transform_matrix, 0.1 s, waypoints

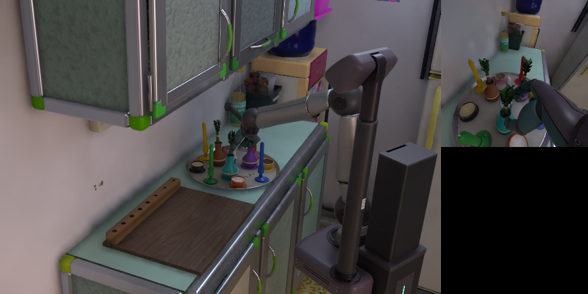R 587 53 131, 44 21 -87, 42 -91 -1, 44, tips 15 18 124, 23 77 126, 7 77 126, -10 40 66, -22 39 59. Base. Camera -867 1236 976, 72 -55 -41, -60 -80 3
matrix: 0.791 0.423 0.443 0.587 0.366 -0.906 0.211 0.053 0.490 -0.005 -0.871 0.131; gripper: 0.044; thumb: 0.015 0.018 0.124; index: 0.023 0.077 0.126; middle: 0.007 0.077 0.126; ring: -0.010 0.040 0.066; little: -0.022 0.039 0.059
base: 0.000 0.000 0.000

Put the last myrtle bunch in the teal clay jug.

matrix: 0.792 0.423 0.440 0.523 0.372 -0.906 0.201 0.072 0.483 0.005 -0.876 0.160; gripper: 0.060; thumb: 0.015 0.010 0.124; index: 0.023 0.084 0.125; middle: 0.006 0.084 0.125; little: -0.021 0.039 0.059
base: 0.001 0.000 0.000
